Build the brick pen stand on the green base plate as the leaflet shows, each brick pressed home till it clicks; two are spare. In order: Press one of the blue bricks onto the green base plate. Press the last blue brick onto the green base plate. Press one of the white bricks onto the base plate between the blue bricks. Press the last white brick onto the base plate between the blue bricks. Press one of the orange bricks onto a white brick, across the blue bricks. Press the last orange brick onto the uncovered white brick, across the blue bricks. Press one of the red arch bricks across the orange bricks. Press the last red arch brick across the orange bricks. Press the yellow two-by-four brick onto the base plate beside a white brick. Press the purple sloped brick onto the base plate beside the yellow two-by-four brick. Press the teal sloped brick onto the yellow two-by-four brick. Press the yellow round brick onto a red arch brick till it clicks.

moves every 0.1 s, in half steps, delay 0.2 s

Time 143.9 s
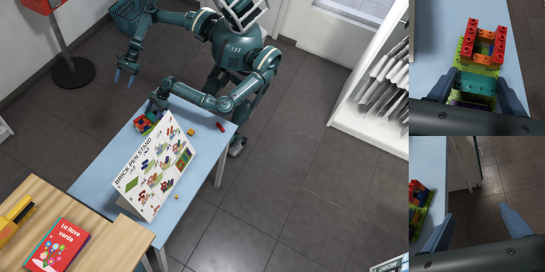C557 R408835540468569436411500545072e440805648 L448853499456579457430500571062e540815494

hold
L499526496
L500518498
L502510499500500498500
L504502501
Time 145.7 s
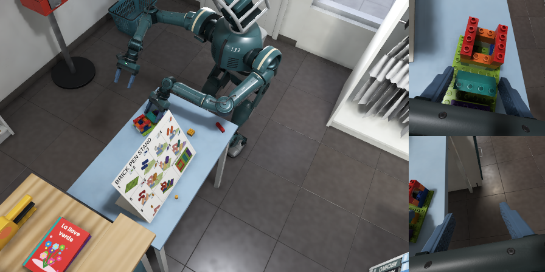C557 R408835540468570436411500545072e440805648 L448852499456579457430500571072e540815494

L566432473497500503500
L586450467497500503497
L596468461495500503500
L600478460495500503500
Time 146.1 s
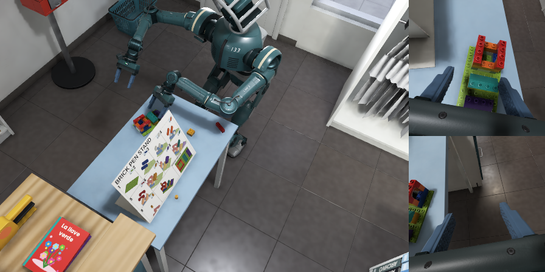C557 R408835540468569436411500545072e440805648 L456838496455578456430500571072e546809486

L603484459497498503500
L603484459497498503497
L603486457497500503500
L600486452497500503500
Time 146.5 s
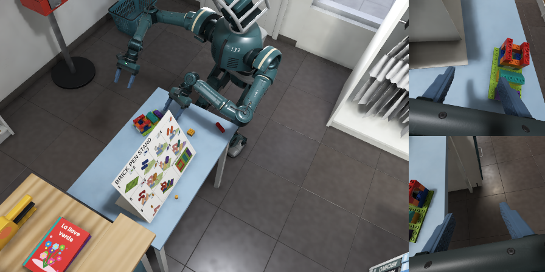C557 R408835540468569436411500545072e440805648 L477832488452575454430499571069e564810474

L594490445496500501500
L588492435496500501496e620490482
L575498419497500503500e624488491
L559502407497498503500e611490500
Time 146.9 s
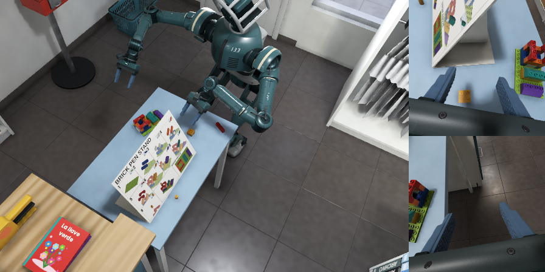C557 R408835540468569436411500545072e440805648 L496829480450572452430499571066e586809467

L537508400495498503500e587490505
L515510395495500505497e558494508
L493516393495500505500
L478520394497500505500
